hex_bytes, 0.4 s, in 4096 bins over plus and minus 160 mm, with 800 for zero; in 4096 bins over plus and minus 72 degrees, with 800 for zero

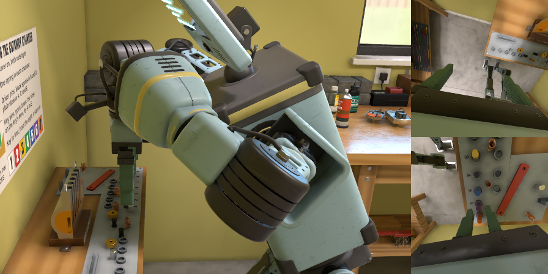R -211 533 1283, 0 100 0, -96 0 -28, 26. L -118 341 705, -1 100 0, -11 0 99, 110. Base. Camera 608, 2 34 94, 100 -4 0

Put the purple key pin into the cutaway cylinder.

7BD7D7845800800800C27800800800800800800000800800800
